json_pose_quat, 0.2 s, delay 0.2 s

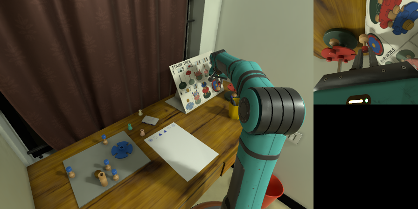R 411 -660 118, 3 -53 -85, 100 5 0, 17. Camera 119 359 617, 52 -64 -56, -79 -61 -4
{"arm": {"position": [0.411, -0.660, 0.118], "rotation": [0.201, 0.662, 0.697, -0.189], "gripper": 0.017}}

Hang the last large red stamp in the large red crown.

{"arm": {"position": [0.380, -0.720, 0.106], "rotation": [0.196, 0.690, 0.666, -0.203], "gripper": 0.000}}
